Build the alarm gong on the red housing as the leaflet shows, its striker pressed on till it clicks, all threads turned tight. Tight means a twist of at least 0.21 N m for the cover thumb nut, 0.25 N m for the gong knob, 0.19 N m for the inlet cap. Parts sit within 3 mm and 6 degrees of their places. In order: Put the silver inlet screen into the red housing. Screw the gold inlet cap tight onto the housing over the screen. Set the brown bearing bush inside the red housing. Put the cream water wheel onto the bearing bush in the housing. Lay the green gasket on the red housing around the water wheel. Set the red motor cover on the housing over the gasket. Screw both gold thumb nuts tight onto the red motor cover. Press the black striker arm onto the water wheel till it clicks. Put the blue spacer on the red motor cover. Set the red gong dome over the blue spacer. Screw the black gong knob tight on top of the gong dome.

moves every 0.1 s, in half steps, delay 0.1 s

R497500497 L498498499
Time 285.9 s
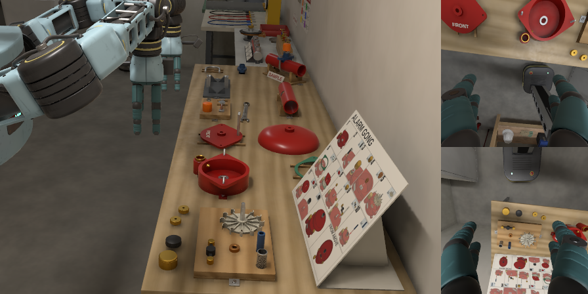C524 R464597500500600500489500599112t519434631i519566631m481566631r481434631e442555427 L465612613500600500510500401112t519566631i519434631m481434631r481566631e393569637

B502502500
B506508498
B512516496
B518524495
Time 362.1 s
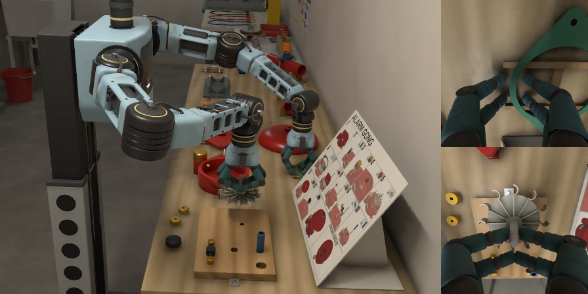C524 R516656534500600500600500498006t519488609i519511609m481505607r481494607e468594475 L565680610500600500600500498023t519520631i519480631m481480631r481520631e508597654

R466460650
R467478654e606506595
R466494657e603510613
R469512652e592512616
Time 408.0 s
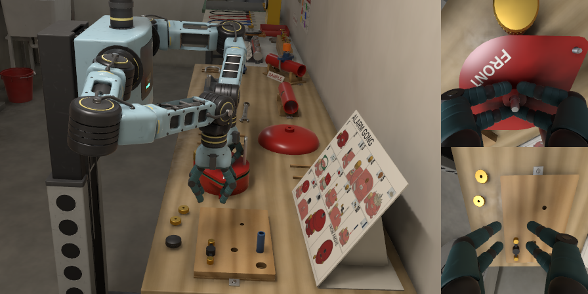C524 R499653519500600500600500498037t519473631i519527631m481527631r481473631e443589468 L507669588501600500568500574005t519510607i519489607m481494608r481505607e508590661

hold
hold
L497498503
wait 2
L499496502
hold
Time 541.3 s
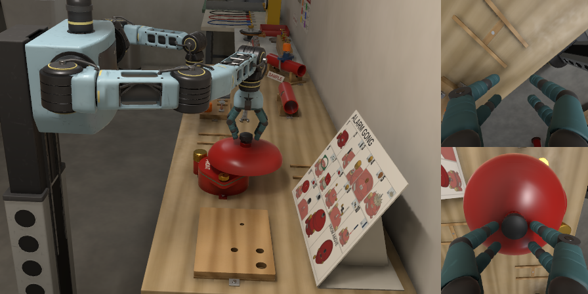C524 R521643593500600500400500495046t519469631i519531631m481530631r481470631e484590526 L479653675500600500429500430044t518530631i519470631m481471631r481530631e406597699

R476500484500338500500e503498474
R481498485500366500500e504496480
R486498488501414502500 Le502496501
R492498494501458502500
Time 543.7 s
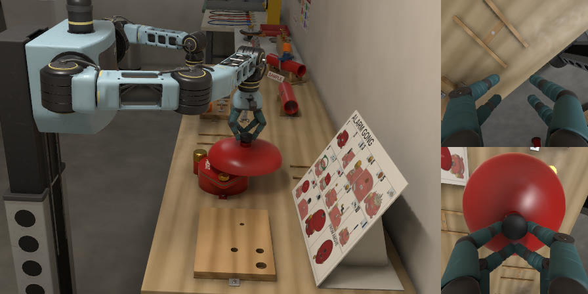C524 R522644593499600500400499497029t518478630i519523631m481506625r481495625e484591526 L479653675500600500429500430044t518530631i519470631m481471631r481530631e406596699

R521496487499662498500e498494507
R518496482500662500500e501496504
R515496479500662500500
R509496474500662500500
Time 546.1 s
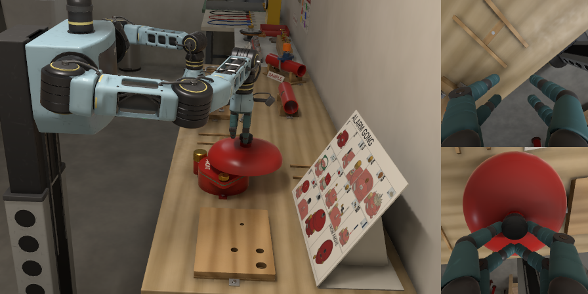C524 R517644589500600500488500401029t518478630i519523631m481506625r481495625e484596520 L479653675500600500429500430044t518530631i519470631m481471631r481530631e406597699

hold
Rt500513496i500480493m500492496r500508496
Rt499500500i500499500m500499500r500499500
Rt500498500i500502500m500502500r500498500
Rt500496500i500504500m500504500r500496500
Rt501492500i500508500m500515503r500485503
Rt501491500i500508499m500518504r500482504
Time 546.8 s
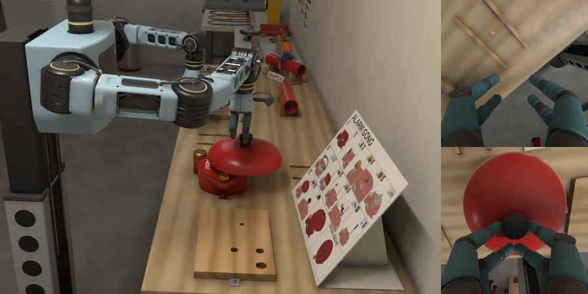C524 R517644589500600500488500401035t518475631i519526632m481508626r481492626e484596519 L479653675500600500429500430044t518530631i519470631m481471631r481530631e406597699

Rt500496500i500503499m500517504r500483504
Rt500501500m500512502r500488502
R498500494500474500500t500502500i500499500m500507501r500493501
R500500485500426500500m500504501r500496501
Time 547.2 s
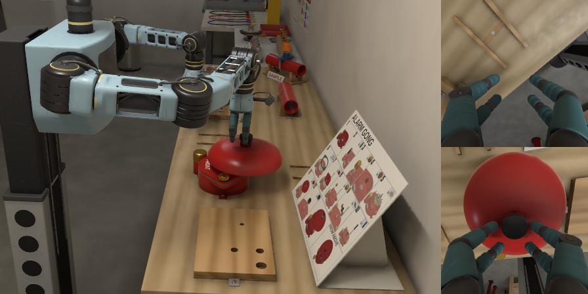C524 R517644589500600500488500401047t519468631i519531631m481526630r481474630e484595519 L479653675500600500429500430044t518530631i519470631m481471631r481530631e406597699

R502500479500380500500
R505498475500354500500r500498501e501492481
R510498476500344500500e502486487
R515498479500340500500
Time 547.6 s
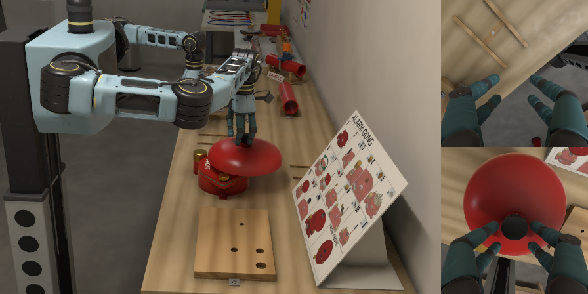C524 R517644586500600500539500408046t519469631i519531631m481530631r481470631e484595517 L479653675500600500429500430044t518530631i519470631m481471631r481530631e406597699

R518500484500338500500
R521498487500338500500
R523498493500338500500
R523498499500338500500e499490517
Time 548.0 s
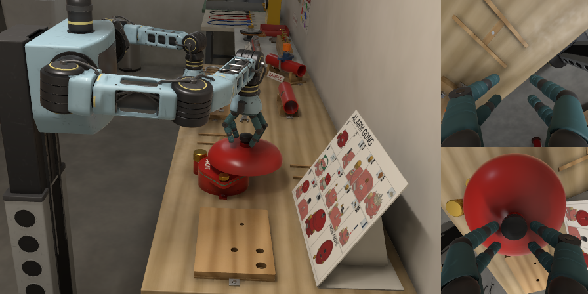C524 R520644584500600500596500472046t519469631i519531631m481530631r481469631e484594516 L479653675500600500429500430044t518530631i519470631m481471631r481530631e406596699

R523498506502338499500e501484523
R520498511502338499500 Le502498501
R517498516502338499500
R512498517499338498500
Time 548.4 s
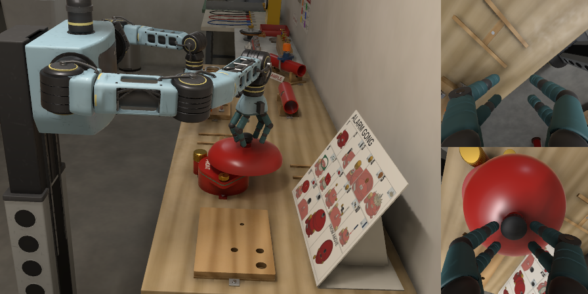C524 R524644585500600500582500557046t519469631i519531631m481530631r481469631e484592519 L479653675500600500429500430044t518530631i519470631m481471631r481530631e406597699

R506500521499338498500
R501498523499338498500
R494498523500338500500
R490498522500338500500e495494525
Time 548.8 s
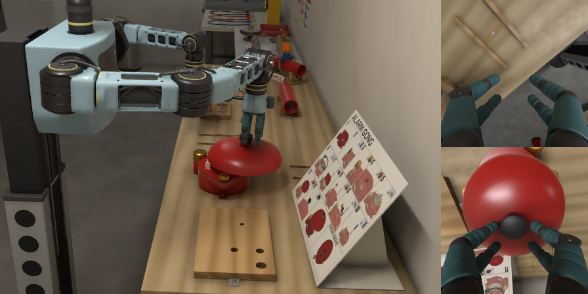C524 R526644588500600500506500600046t519469631i519531631m481530631r481469631e484591524 L479653675500600500429500430044t518530631i519470631m481471631r481530631e406596699

R485500519500338500500e495494518
R480500517500338500500e497492511 Le500502500
R476498511500338500500
R473500508500338500500
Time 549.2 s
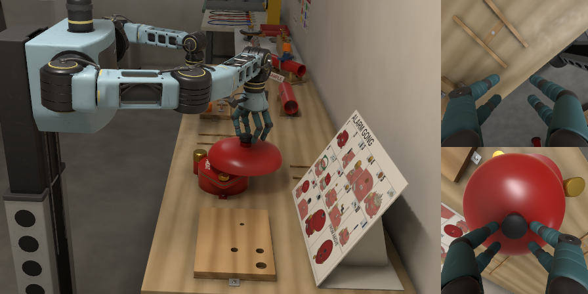C524 R525644592500600500426500567046t519469631i519531631m481530631r481469631e483590527 L479653675500600500429500430044t518530631i519470631m481471631r481530631e406595699

R473498502500338500500
R474498495500338500500e502500485
R474498489500338500500e505494482
R476498484500340500500 Le502496501
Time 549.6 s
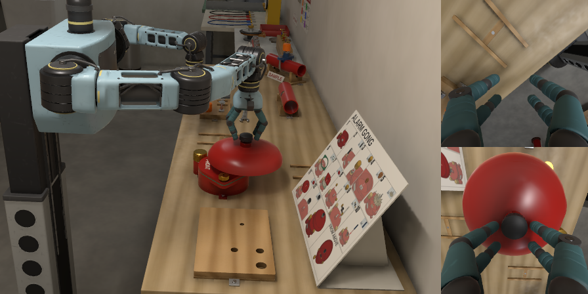C524 R521644593500600500401500484046t519469631i519531631m481530631r481469631e484590526 L479653675500600500429500430044t518530631i519470631m481471631r481530631e406597699

R481500485500366500500
R488498489501414502500
R491500492501458502500
hold
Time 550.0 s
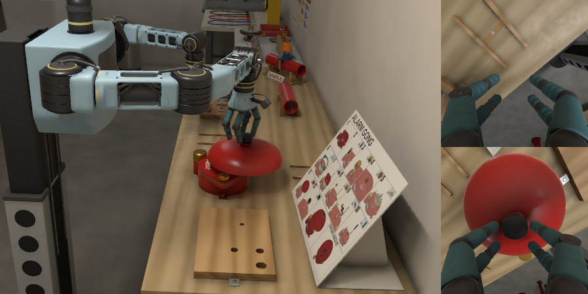C524 R518644591500600500440500420046t519469631i519531631m481530631r481469631e484589522 L479653675500600500429500430044t518530631i519470631m481471631r481530631e406596699

hold
hold
Rt500506500i500494500m500494500r500506500
R499498498t500512500i500488500m500488500r500512500
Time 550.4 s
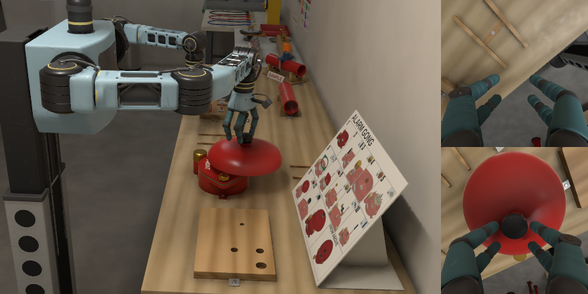C524 R518644591500600500446500416045t519469631i519531631m481530631r481469631e484589521 L479653675500600500429500430044t518530631i519470631m481471631r481530631e406596699

Rt500512500i500488500m500488500r500512500
Rt500503500m500489500r500512500
Rt500508497i500486495m500491496r500510496
R497500497t500516493i500473489m500481490r500520490
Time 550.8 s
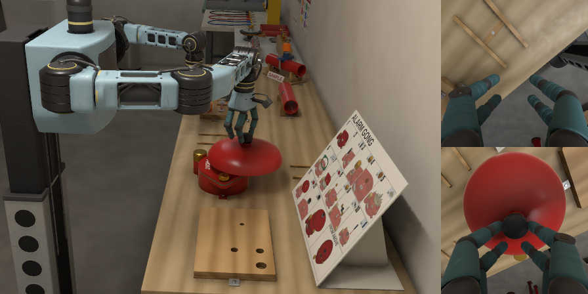C524 R518644591500600500445500416034t519476632i519526632m481517631r481483631e484589522 L479653675500600500429500430044t518530631i519470631m481471631r481530631e406596699

R499500498500508500500t500524489i500464482m500474484r500526484
R503498503499550498500t500523490i500465483m500480488r500520488
R511496507499598498500t500525490i500463482m500484491r500516491
R516494510501636498500t500524491m500484492
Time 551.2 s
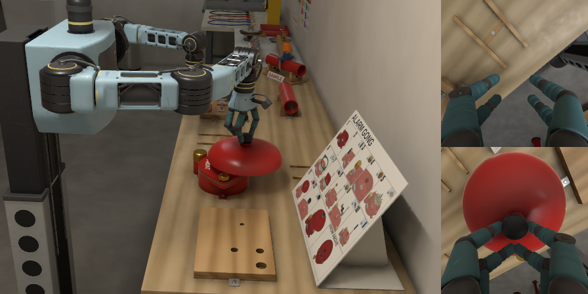C524 R518644591500600499435499424030t518477630i519524631m481505624r481495625e484589522 L479653675500600500429500430044t518530631i519470631m481471631r481530631e406596699

R519494509502654499500
R522496504501660498500
R522496497500662500500e495500518
R521496494499662498500e499492517
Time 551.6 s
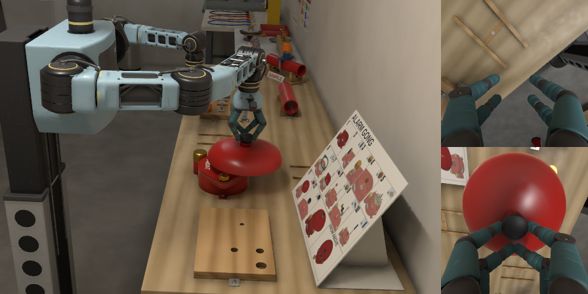C524 R522644593500600500400500497030t518478630i519524631m481505625r481494625e484591525 L479653675500600500429500430044t518530631i519470631m481471631r481530631e406596699

R519496488499662498500
R516496483499662498500
R515496479500662500500
R510496476500662500500
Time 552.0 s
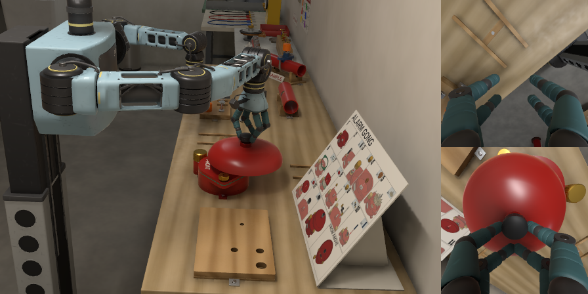C524 R525644591500600500435500576030t518477630i519524631m481505625r481494625e484590526 L479653675499600500429500430044t518530631i519470631m481471631r481530631e406597699

R503496474500662500500e504500486
R498496473500662500500
R492496473500662500500
R486496475500662500500
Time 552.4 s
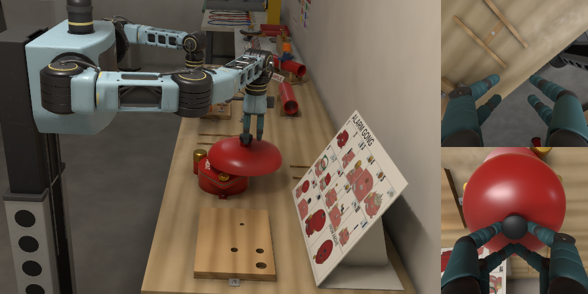C524 R526644587500600500519500598030t518477631i519523631m481505625r481494625e484591523 L479653675500600500429500430044t518530631i519470631m481471631r481530631e406596699

R483496478500662500500e503504474
R478496482501662502500e503500476
R475496487501662502500e502502480
R473496494501662502500
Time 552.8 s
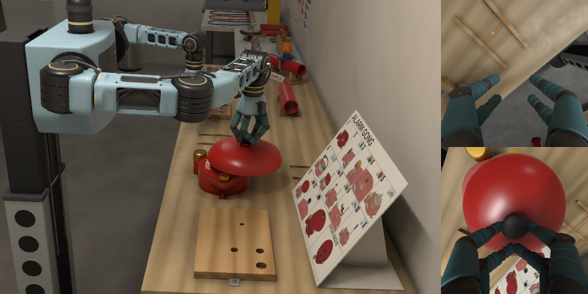C524 R524644584500600500588500547030t518477631i519523631m481505625r481494625e484592518 L479653675500600500429500430044t518530631i519470631m481471631r481530631e406596699

R472496498500662500500
R474496504500662500500
R475496508500662500500
R479496513502664499500e498508507
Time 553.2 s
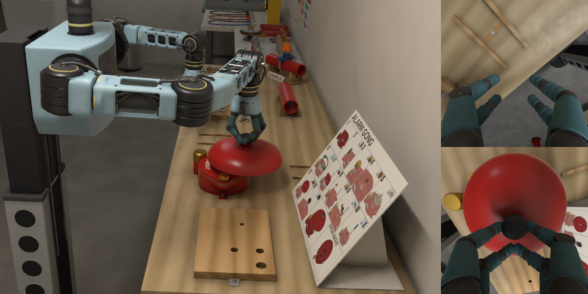C524 R520644584500600499592500460030t518477631i519523631m481505625r481494625e485594516 L479653675500600500429500430044t518530631i519470631m481471631r481530631e406597699

R482496518502664499500e498504513
R487496521502662499500e498504520
R492496521502654499500e499502523
R494496516500612500500e498502520
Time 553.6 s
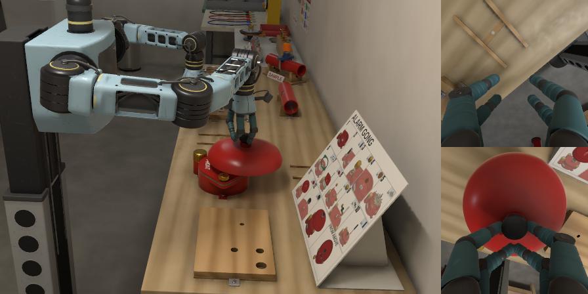C524 R517644587500600500526500404030t518477631i519524631m481505625r481494625e484595517 L479653675500600500429500430044t518530631i519470631m481471631r481530631e406596699

R496496507500564500500
hold
hold
hold
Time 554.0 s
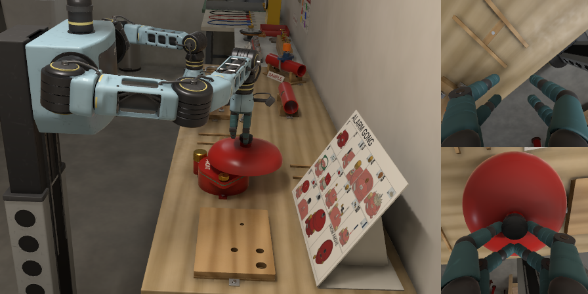C524 R517644589500600500488499401030t518477631i519524631m481505625r481494625e484595520 L479653675500600500429500430044t518530631i519470631m481471631r481530631e406596699

hold
Rt500513496i500480493m500492496r500508496
Rt499500500i500501500m500499500r500499500
Rt500498500i500502500m500502500r500498500
Rt500496500i500504500m500504500r500496500
Rt500492500i500507500m500516503r500486503
R498498499t500491500i500507500m500519504r500483504
